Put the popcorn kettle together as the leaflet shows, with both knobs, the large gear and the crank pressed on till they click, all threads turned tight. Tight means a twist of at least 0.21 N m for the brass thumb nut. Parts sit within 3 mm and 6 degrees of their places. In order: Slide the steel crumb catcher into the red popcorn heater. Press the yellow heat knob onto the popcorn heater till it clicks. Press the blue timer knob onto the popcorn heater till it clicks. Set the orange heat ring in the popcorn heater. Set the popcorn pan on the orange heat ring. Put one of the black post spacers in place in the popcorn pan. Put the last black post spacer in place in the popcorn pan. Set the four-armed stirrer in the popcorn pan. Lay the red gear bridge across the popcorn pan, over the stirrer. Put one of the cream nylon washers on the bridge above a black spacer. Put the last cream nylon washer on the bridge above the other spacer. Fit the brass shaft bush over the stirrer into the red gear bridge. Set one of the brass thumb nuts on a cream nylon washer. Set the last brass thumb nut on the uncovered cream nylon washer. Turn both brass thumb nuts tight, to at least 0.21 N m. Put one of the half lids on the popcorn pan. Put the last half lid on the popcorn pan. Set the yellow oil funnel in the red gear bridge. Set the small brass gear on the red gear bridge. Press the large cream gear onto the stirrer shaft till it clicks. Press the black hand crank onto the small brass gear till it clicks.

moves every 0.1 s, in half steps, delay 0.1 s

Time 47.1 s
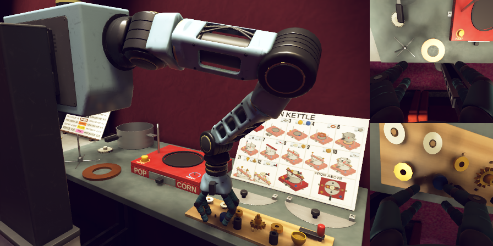C514 R522610418502600500594498465041t518472631i519529631m481528631r481472631e546504367 L414536520500600500582500442085t519551631i519449631m481450631r481550631e339491511

R506462499
R516446499
R522444500i500499500
R526454500i500502499
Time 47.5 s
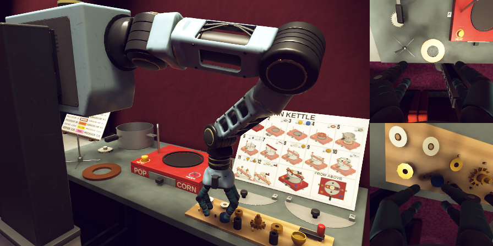C514 R524604418500600500594500465038t518472631i519526633m481528631r481472631e544500362 L415536520500600500582500442085t519551631i519449631m481450631r481550631e339491511

R518472499i500502498
R512486500
Ri500501499
hold
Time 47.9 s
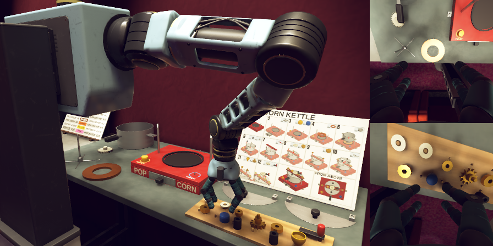C514 R527600418500600500594500465039t518472631i519527631m481528631r481472631e543499359 L414536520500600500582500442085t519551631i519449631m481450631r481550631e339491511

R500498498
hold
R498498498500496500500
R498500500500482500500
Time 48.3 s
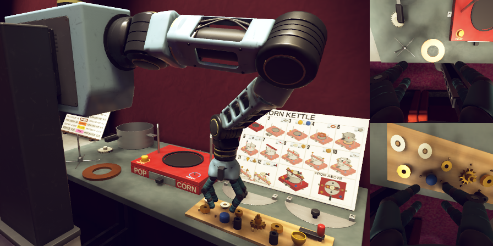C514 R527600418500600500594500465040t518472631i519528631m481528631r481472631e543499359 L414536520500600500582500442085t519551631i519449631m481450631r481550631e339491511

R498500502500460500500
R497498504500432500500
R497498504500408500500
R497498504500388500500
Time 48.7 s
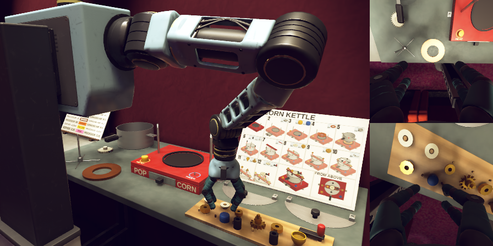C514 R527600419500600500600500493040t518472631i519528631m481528631r481472631e543499360 L414536520500600500582500442085t519551631i519449631m481450631r481550631e339491511

R497498506502378500500
R497498506502372500500
R497498506502368500500
R497498506500368500500
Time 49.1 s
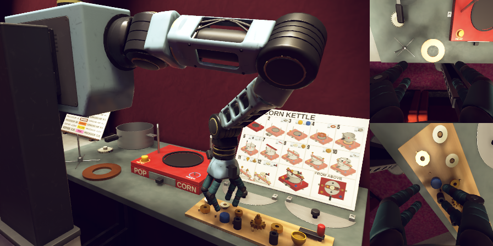C514 R527600420500600500578500563040t518472631i519528631m481528631r481472631e543499360 L414536520500600500582500442085t519551631i519449631m481450631r481550631e339491511

R497498506500368500500
R497498506500368500500
R497498506502368500500
R497498506502368500500
